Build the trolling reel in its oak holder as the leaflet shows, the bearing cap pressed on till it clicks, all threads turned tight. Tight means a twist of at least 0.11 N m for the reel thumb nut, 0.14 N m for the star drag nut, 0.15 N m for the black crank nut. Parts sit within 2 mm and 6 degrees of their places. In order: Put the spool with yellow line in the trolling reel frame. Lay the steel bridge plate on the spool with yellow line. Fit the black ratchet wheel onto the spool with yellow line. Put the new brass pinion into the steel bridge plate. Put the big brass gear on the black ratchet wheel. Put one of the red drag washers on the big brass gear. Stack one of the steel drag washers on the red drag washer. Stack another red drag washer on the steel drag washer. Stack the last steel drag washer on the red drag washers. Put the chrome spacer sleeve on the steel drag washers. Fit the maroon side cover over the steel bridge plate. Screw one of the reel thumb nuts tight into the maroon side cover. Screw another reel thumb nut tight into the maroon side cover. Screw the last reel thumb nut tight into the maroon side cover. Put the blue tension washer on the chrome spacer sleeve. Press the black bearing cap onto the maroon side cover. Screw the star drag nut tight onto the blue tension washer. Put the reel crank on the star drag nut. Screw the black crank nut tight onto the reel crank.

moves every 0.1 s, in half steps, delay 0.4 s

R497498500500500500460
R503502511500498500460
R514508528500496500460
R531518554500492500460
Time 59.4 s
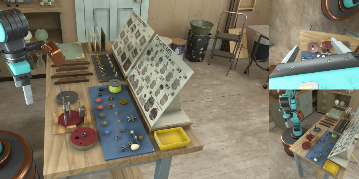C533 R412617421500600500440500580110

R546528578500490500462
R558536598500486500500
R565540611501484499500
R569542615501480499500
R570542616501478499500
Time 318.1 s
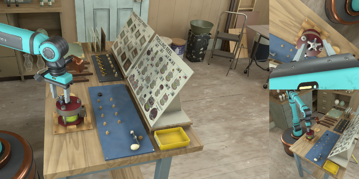C533 R427654465500600500407500536057

hold
hold
hold
R497498500500502500460
R497498500500500500460
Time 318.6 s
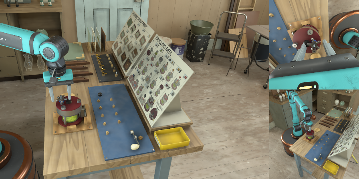C533 R427654465500600500405500468057

R497498500500500500460
R497498500500500500490
R497498500500508500490
R497498500500544500490
R497498500500586500500
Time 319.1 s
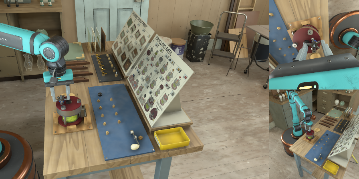C533 R427654465500600500405500468046

R497498500500620500500
R497498500500632500500
R497498500500636500500
R497498500500636500500
R496498499500636500500
R496498499500636500500
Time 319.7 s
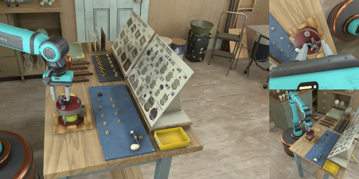C533 R427654465500600500400500507046

R497498500500636500500
R497498500500636500500
R496498501500636500500
R496498501500636500500
R496498501500636500500
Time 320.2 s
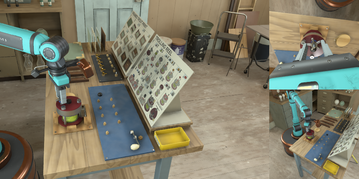C533 R427654465500600500443500582046

R496498501500636500500
R497498500500636500500
R497498500500634500500
R497498500500634500500
R496498501500636500500
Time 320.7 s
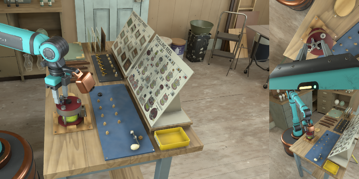C533 R427654465500600500547500588046

R496498501500636500500
R496498501500636500500
R497498500500636500500
R497498500500628500500
R497498500500592500500
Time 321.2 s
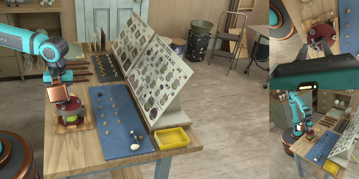C533 R427654465500600500600500509046

R497498500500550500500
hold
hold
hold
R497496500500500500512
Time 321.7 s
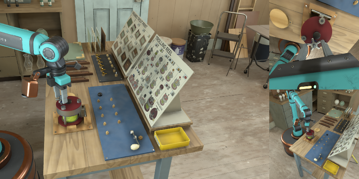C533 R427654465500600500567500426046

hold
hold
hold
R497494500
R499478501
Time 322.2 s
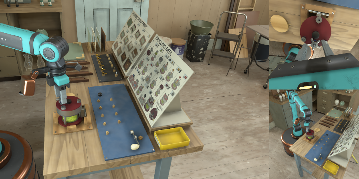C533 R427654465500600500561500421057

R500458500500498497500
R506440497501480493500
R514436492503458486500
R535450482503432477500
R557470469502412470477
R578492459496400465500
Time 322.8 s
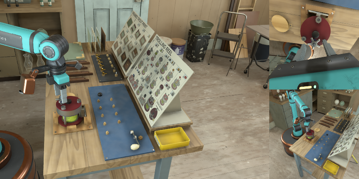C533 R427651465500600500561500421057

R589508451492394460500
R598522448486394458500
R602528444483394455500
R604536442478398455500
R605538441473402453500
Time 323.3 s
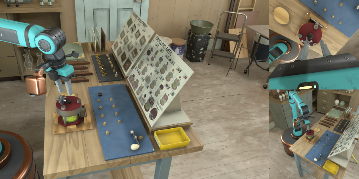C533 R436643461514599505590489458034

R605542441468406450500
R604544442466410449500
R602548441462414450500
R599548441459420450500
R598548442456424450500
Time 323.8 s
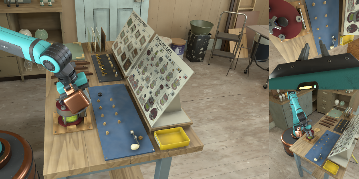C533 R457649450537592514586461533034

R595548445456428450500
R594550447454432450500
R592550448451434450500
R588550449451438450500
R574542458455448457500
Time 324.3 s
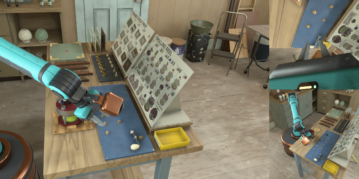C533 R479659438556580520532457584034

R555532465465462464500
R533516479476476476500
hold
hold
hold
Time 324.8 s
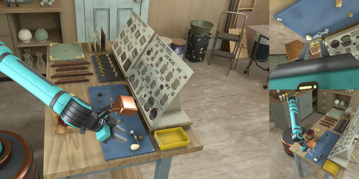C533 R499669427571566526477487596034

hold
R499512501
R500524503
R504532504
R508528506
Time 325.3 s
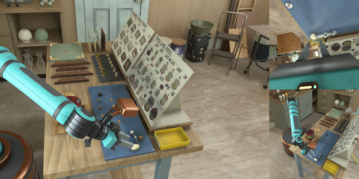C533 R503672425575561527466500594034

R514524509
R518520507
R520518509
R518514507
R511508506
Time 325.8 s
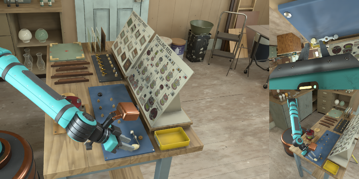C533 R504677425575561527466500594034

hold
hold
hold
R497496500500500500466
hold
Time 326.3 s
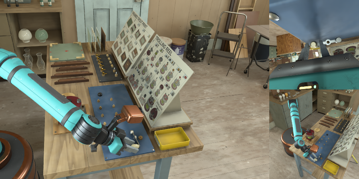C533 R508681427575561527466500594034

hold
hold
R499494501499500501500
R496480501499500504500
R492462503497500511500
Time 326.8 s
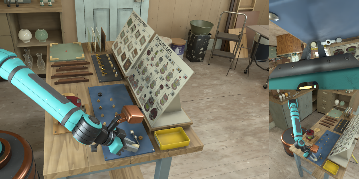C533 R508681427575561527466500594022

R469440511491500525500
R443428520486500542500
R414420529480500556500
R394418535477500565500
R380422538476500566500
R373424542476500566500
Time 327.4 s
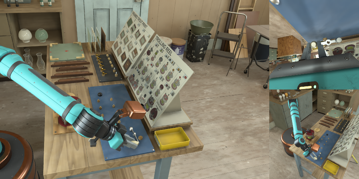C533 R506675428569568525466500594022

R368426543477500565500
R365428546477500565500
R364430547477500565500
R361432547478500566500
R361436550478500566500
